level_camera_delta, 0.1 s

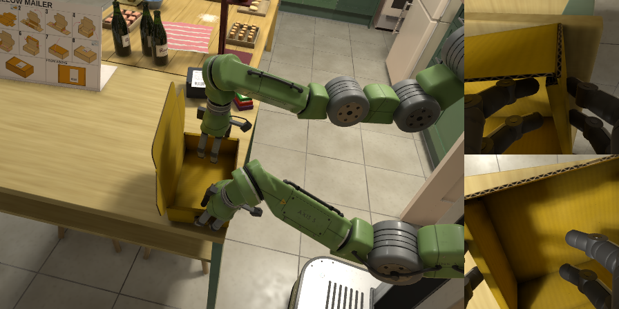R 3 640 664, -5 100 2, -30 1 -95, 88, tips 17 -74 142, 18 30 146, -18 25 145, -18 -66 144. L 2 704 511, -33 87 37, -29 27 -92, 22, tips 18 28 148, 18 -10 141, -18 -5 140, -18 34 147. Base. Camera 1538, 6 70 71, 100 -9 0

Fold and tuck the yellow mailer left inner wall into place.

R500502501500500500446t501546503i500492498m500492498r500549499 L499501500500500500479t500479494i500501500m500498501r500468492 B500500500
